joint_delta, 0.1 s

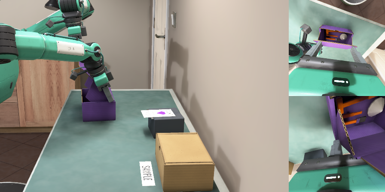R joints 116 36 -114 106 97 -55 51, 623 -97 107, 32 27 -91, -32 93 16, 0. L joints 121 15 -89 99 113 -96 99, 486 -24 260, 13 4 -99, -25 97 0, 100. Torso joints 470. Base. Camera 860 -1405 518, -7 95 -29, 100 8 2

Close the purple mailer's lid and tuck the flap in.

R493497494500492505503501 L496501500498501500498500 T499 B500500500
